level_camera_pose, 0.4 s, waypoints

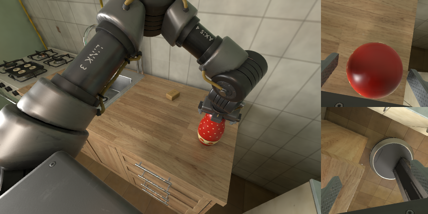R 363 262 55, 0 100 0, 14 0 -99, 110. L 221 397 373, 24 86 45, 88 0 -47, 110. Base. Head 31 43. Camera 563, 0 68 73, 100 0 0
R591565264500600500514500401110 L555599343524586545588500453110 B500500500 E500500

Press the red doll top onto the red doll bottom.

L554585341
